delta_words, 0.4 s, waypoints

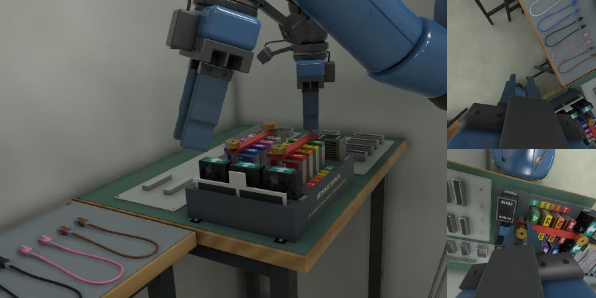R 158 213 853, 0 100 0, -17 0 -98, 24. L -40 114 439, -33 94 -10, -29 1 96, 25. Base. Camera 352, -2 29 96, 100 7 0

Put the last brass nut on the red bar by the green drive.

R right 1 down 3 away 1 tipleft 1 close 5 L right 0 ccw 1 B500500500
